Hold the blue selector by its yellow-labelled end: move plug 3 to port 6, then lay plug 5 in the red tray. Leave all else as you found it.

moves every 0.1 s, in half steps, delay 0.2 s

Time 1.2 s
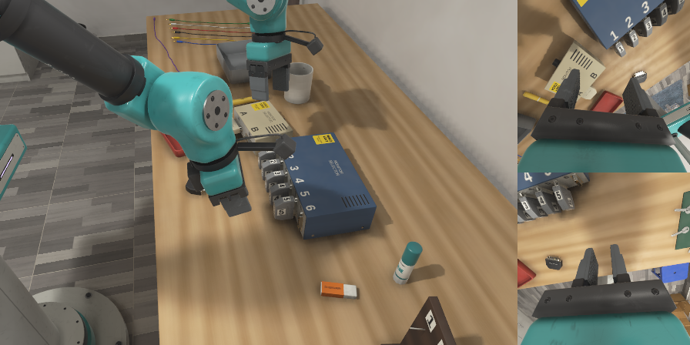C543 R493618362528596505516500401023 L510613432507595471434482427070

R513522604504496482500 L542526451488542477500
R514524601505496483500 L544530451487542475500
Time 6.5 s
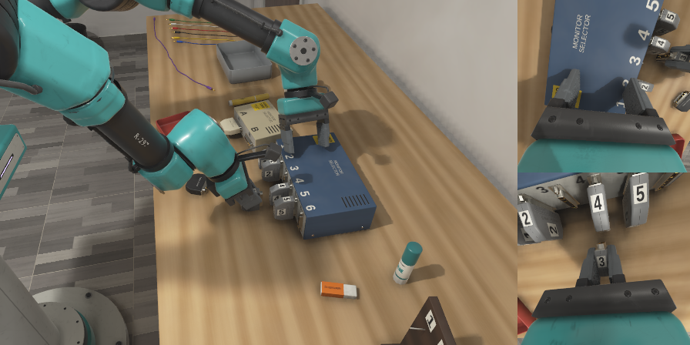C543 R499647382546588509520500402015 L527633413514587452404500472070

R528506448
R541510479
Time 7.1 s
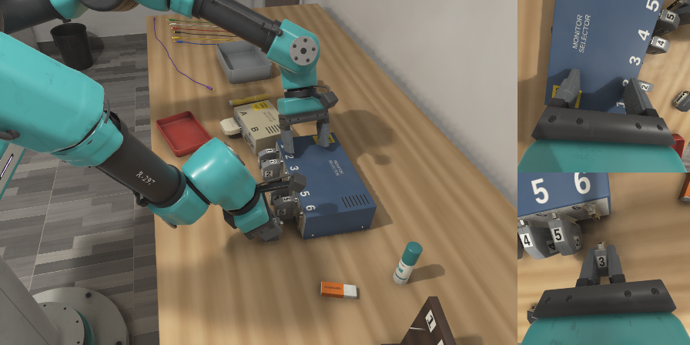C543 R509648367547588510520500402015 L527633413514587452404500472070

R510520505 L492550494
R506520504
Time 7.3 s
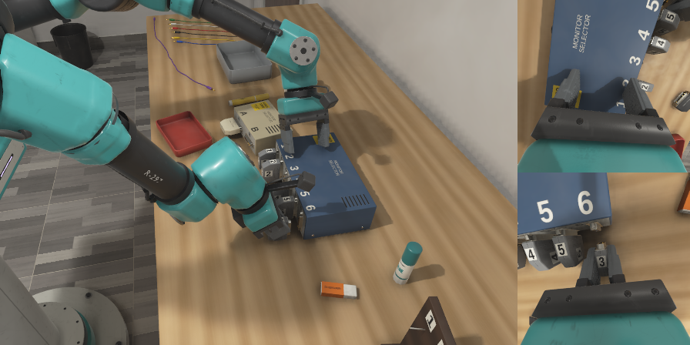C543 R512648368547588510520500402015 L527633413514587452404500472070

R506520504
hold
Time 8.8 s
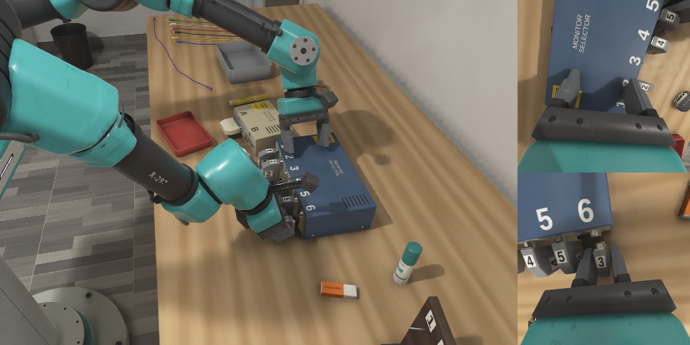C543 R513650368546588509520500402024 L527633413514587452404500472070

R500504500
hold
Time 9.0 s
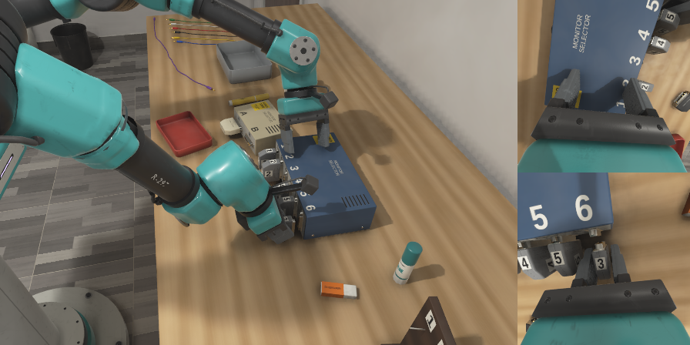C543 R512651368546588509520500402024 L527633413514587452404500472070

R503502501501500502476
hold
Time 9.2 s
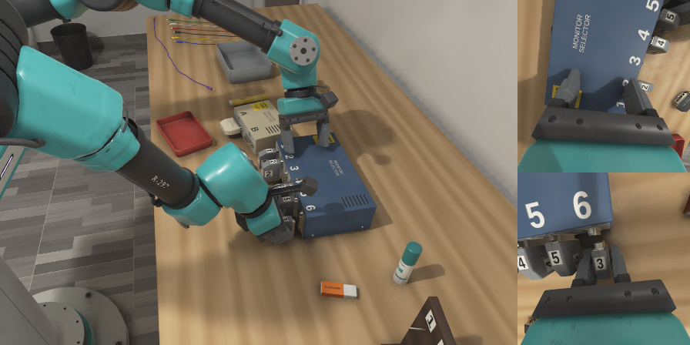C543 R512651368546588509520500402024 L527633413514587452404500472070

R500500500500500500500
R500500500
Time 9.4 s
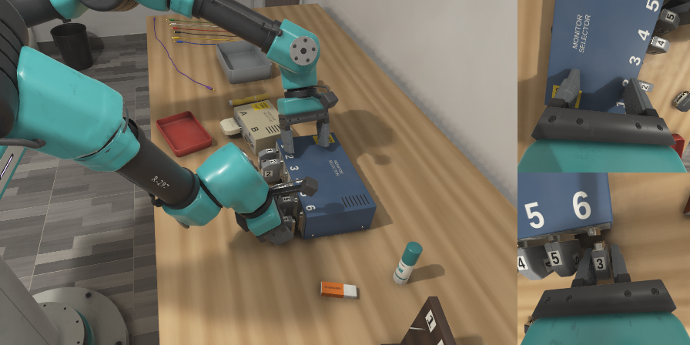C543 R513651368546588509520500402019 L527633413514587452404500472070

hold
hold
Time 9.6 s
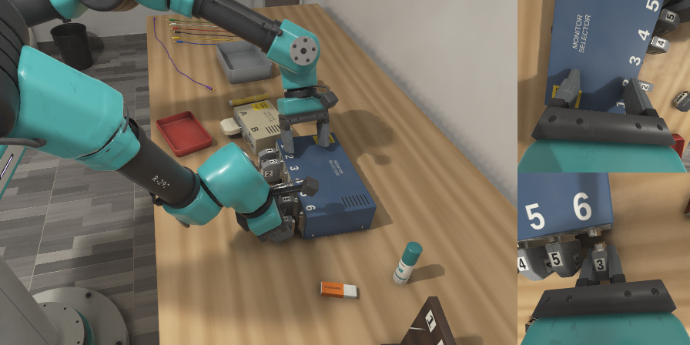C543 R512651368546588509520500402016 L527633413514587452404500472070

R500498500
R500492500
R503488501
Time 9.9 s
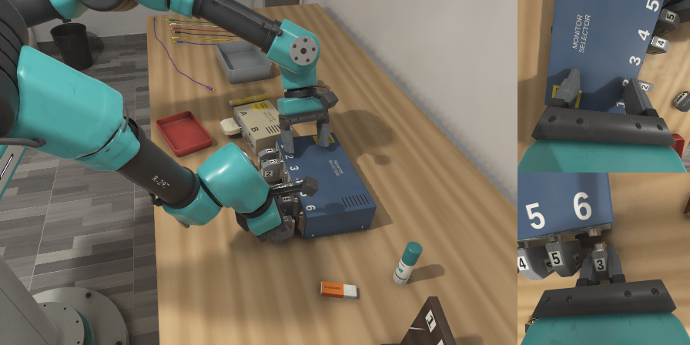C543 R513651368546588509520500402015 L527633413514587452404500472070

R503490503
R503494503
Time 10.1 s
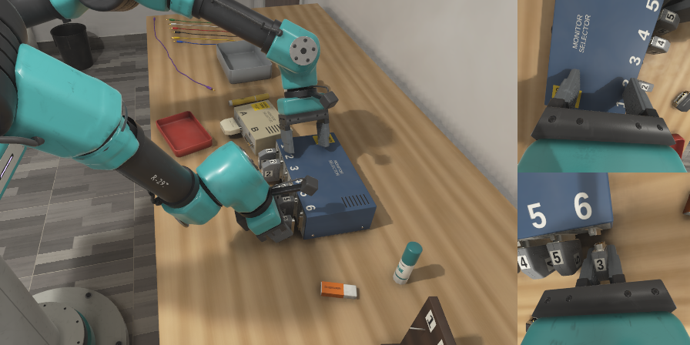C543 R512650368546588509520500402015 L527633413514587452404500472070

hold
hold
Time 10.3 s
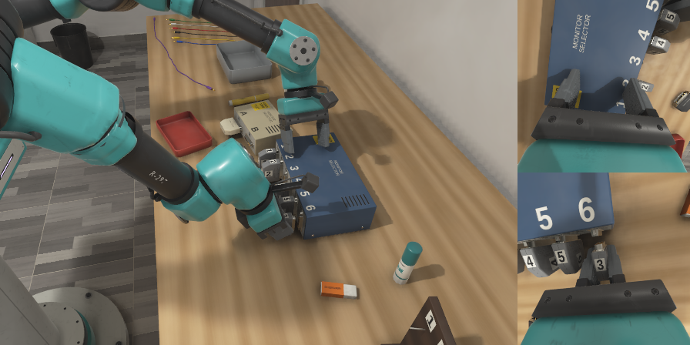C543 R513649368546588509520500402015 L527633413514587452404500472070

R502502499
hold
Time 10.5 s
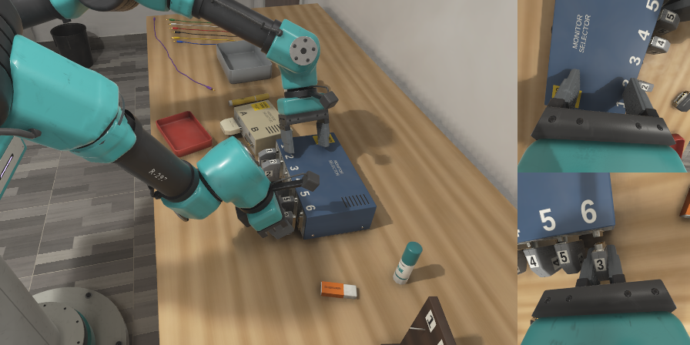C543 R513648368546588509520500402015 L527633413514587452404500472070

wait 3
R507500502 L491552493
R511500502 L489552491
R511500502 L488554489498504505500
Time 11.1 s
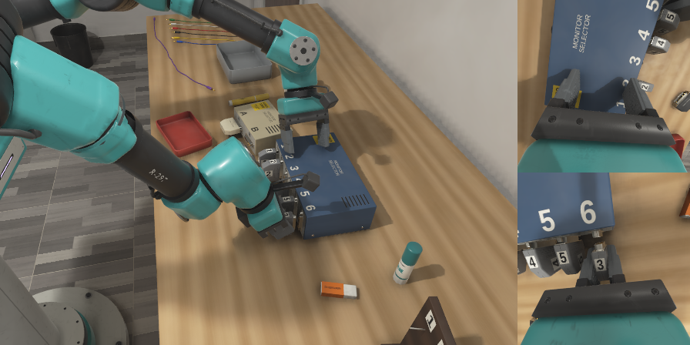C543 R513648368546588509520500402015 L527633413514587452404500472070

R511500502 L487554486
R513500502 L485554486498504507500
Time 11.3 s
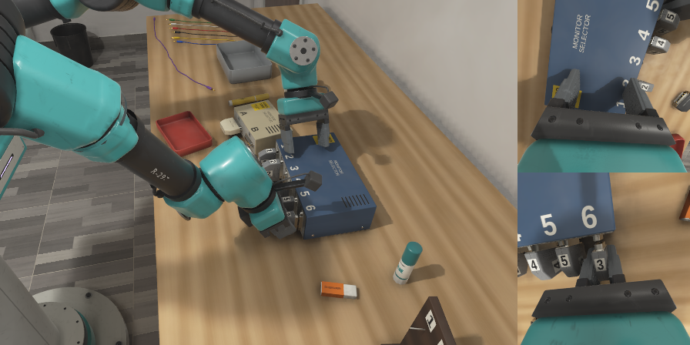C543 R514648369546588509520500402015 L527633413514587452404500472070

R513500502499500498500 L484556484
R518500502
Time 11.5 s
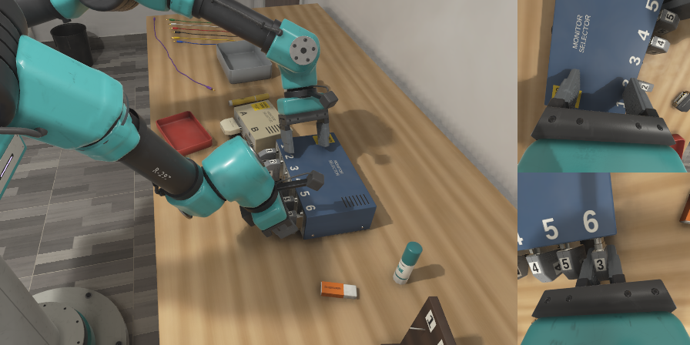C543 R515648369546588509520500402015 L527633413514587452404500472070

R520502502
R520502502
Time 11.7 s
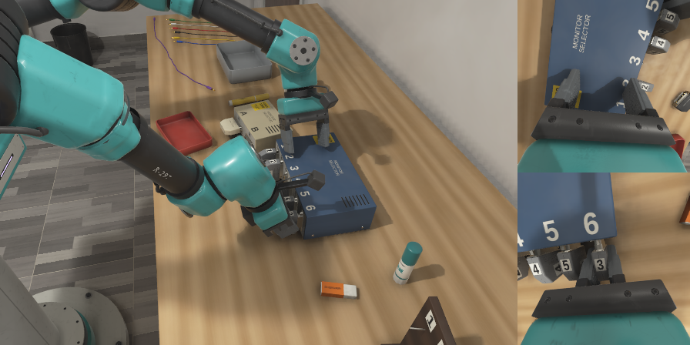C543 R515648369546588509520500402015 L527633413514587452404500472070

R518502502
hold
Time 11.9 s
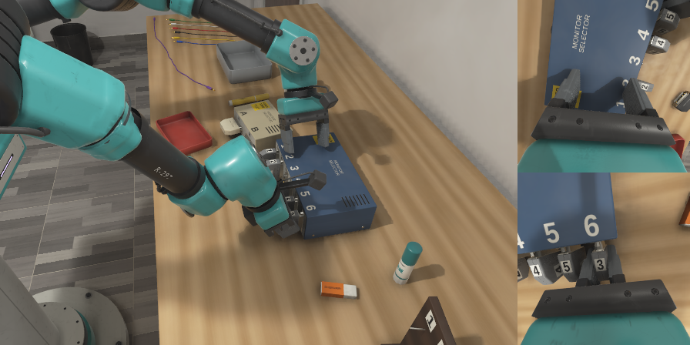C543 R516648369546588509520500402015 L527633413514587452404500471069

hold
R509500501 L487554486
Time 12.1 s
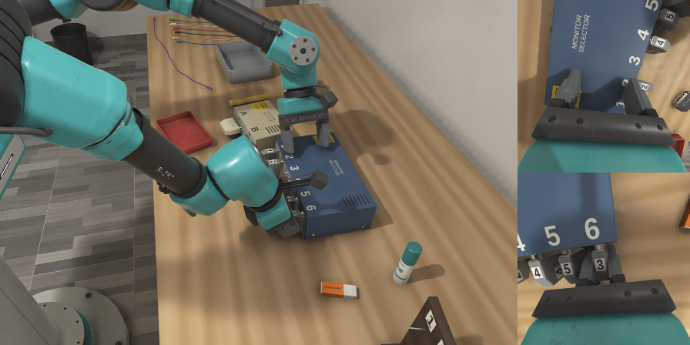C543 R517648369546588509520500402015 L527633413514587452404500471069

R504498501 L488554489498504505500
R500500500 L490552491498502505500
R497500499500500500500 L492552494499502504500
hold
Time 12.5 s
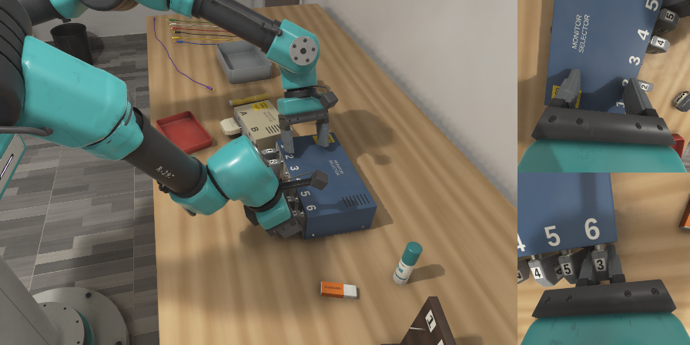C543 R517648369546588509520500402015 L527633413514587452404500471069

R496502499
hold
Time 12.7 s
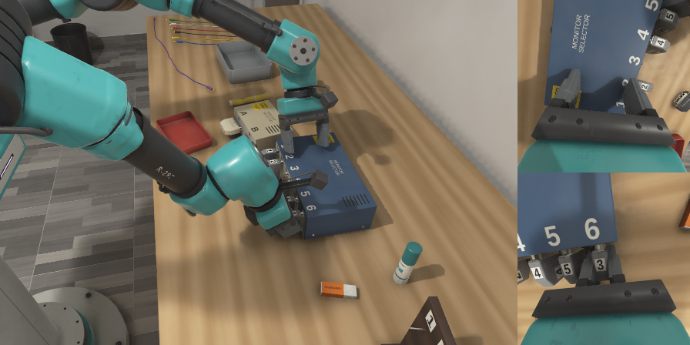C543 R517648369546588509520500402015 L527633413514587452404500471069

hold
R496502499500500500510
R496502499500500500509
hold
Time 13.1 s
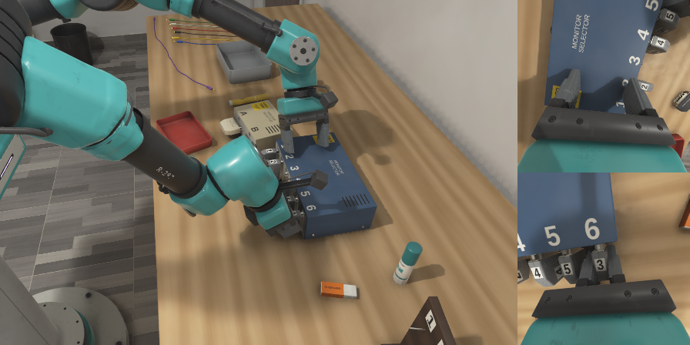C543 R517648369546588509520500402015 L527633413514587452404500471069

hold
R500498500
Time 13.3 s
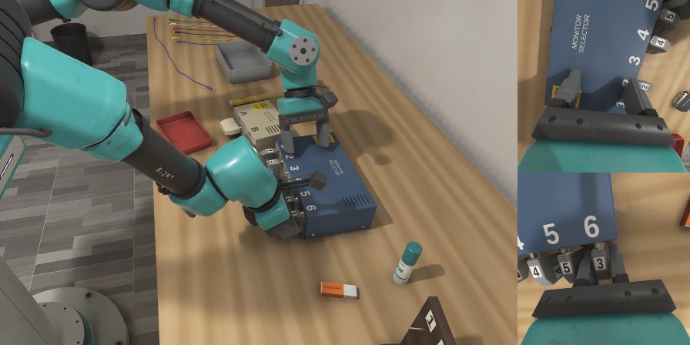C543 R516649369546588509520500402025 L527633413514587452404500471069

R493480498
R484462497
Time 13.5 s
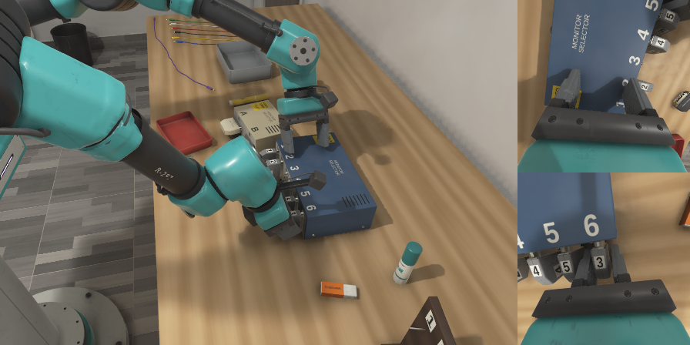C543 R516648369546588509520500402024 L527633413514587452404500471069

R480452496 L492552494499500504500
R478456499501500502500
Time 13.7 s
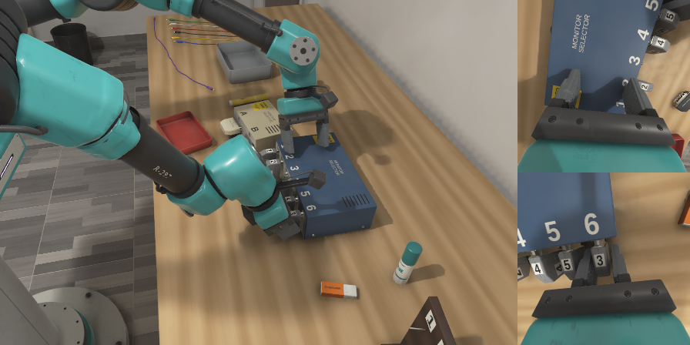C543 R515645369546588509520500402024 L527633413514587452404500471069

R488470502500500506500
R498488505497500510500
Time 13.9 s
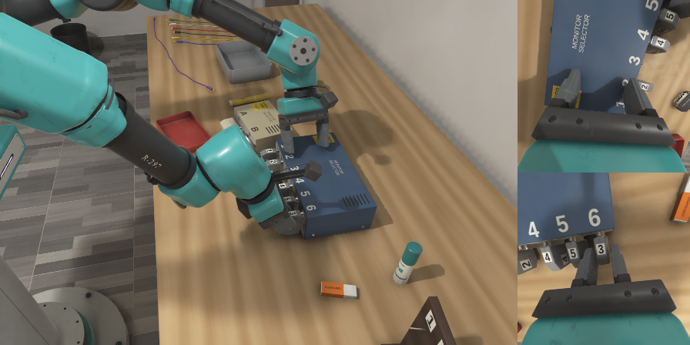C543 R512640368546588509520500402024 L527633413514587452404500471069

R505496509496500512500
R503500509495502517500
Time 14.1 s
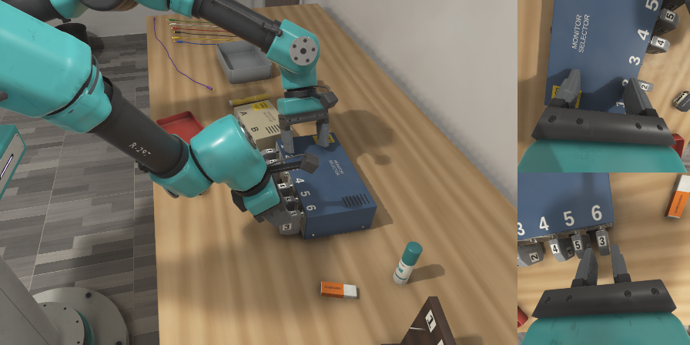C543 R511637369544589509520500402024 L527633413514587452404500471069

R502500512496500518500
R505500513494500519500
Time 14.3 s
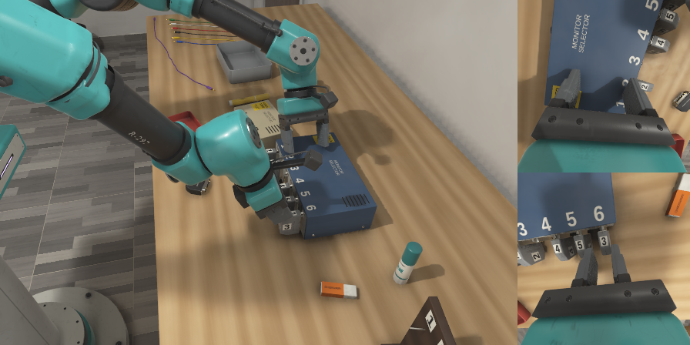C543 R512637370539592508520500402024 L527633413514587452404500471069

R506500517493500523500
R506500523493500528500
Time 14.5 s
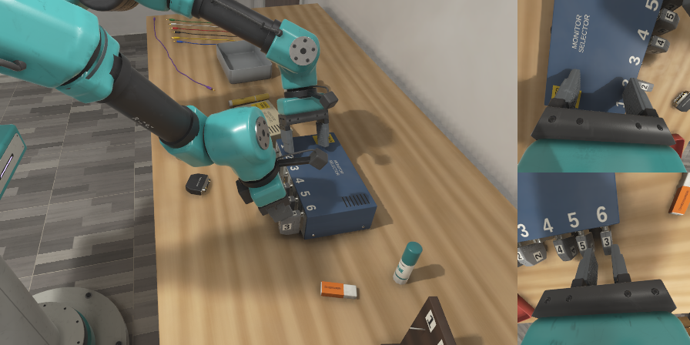C543 R512637371533594507520500402024 L527633413514587452404500471069

R506500523493500530500
R506502523492500532500
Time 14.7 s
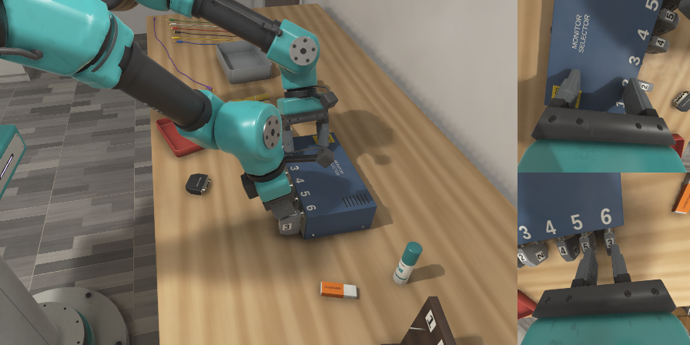C543 R512637373524597505520500402024 L527633413514587452404500471069

R504504518493500528500
R503506514496500520500
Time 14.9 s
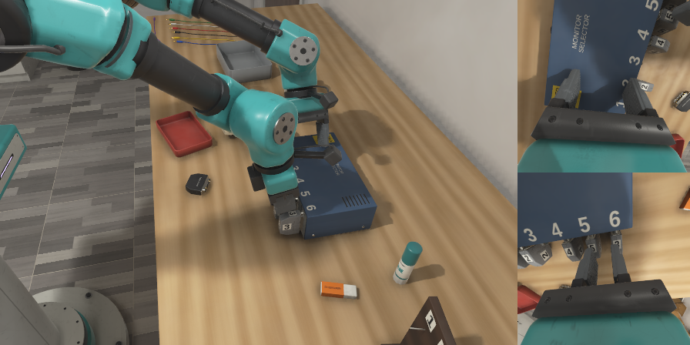C543 R513636375513599503520500402024 L527633413514587452404500471069

R503518508497500510500 L492550494
R504534505
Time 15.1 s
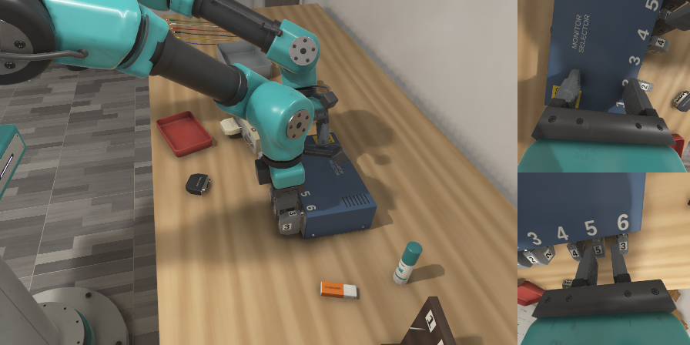C543 R513637377505600501521500402024 L527633413514587452404500471069

R503540503
R503540501
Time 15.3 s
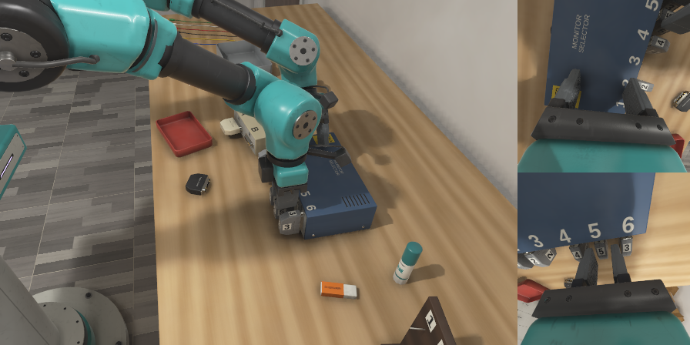C543 R513639378500600500521500402024 L527633413514587452404500471069

R503528501
R502518499
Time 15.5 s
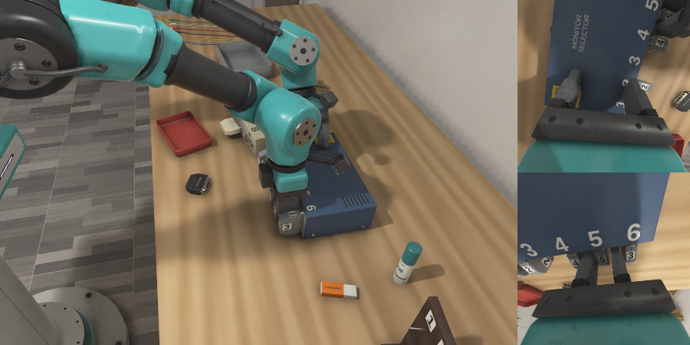C543 R513644378500600500521500402024 L527633413514587452404500471069

hold
hold
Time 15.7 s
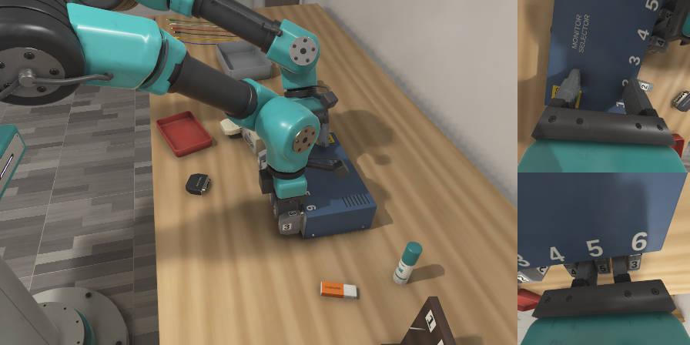C543 R513646378500600500521500402024 L527633413514587452404500471069

R502500499500500500476
hold
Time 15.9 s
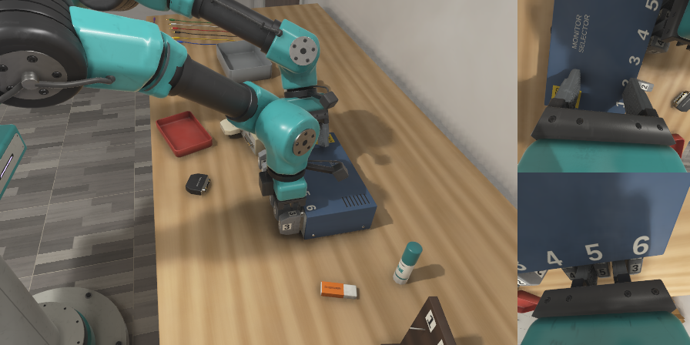C543 R513647378500600500521500402024 L527633413514587452404500471069

R500502500
hold
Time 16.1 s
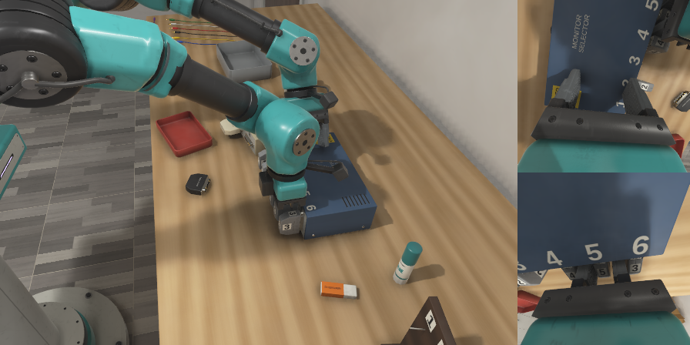C543 R513647378500600500521500402017 L527633413514587452404500471069

hold
R497504499501500502500 L494550494
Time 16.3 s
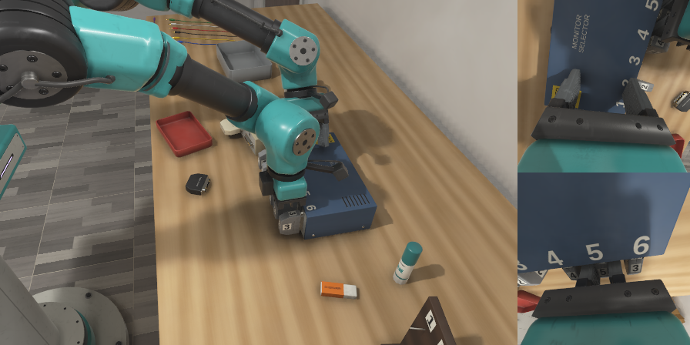C543 R513647378501600500521500402015 L527633413514587452404500471069

R496504499 L495550493499498503500
R491506499
R487508498499500504500 L496548495
R482508498
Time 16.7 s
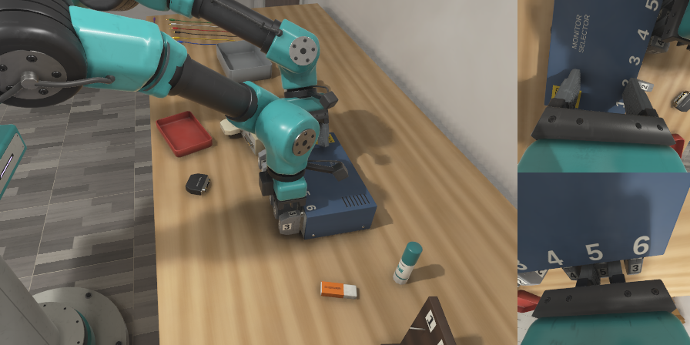C543 R513647378501600500521500402015 L527633413514587452404500471069

R480508496
R477506495499500503500
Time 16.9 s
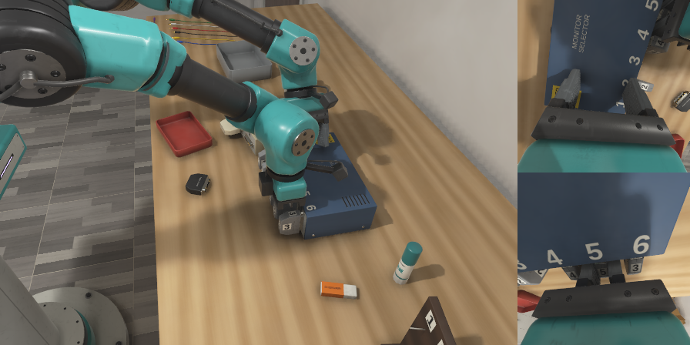C543 R513647378501600500521500402015 L527633413514587452404500471069

R482502496 L495550493
R486496496 L494548494499500503500
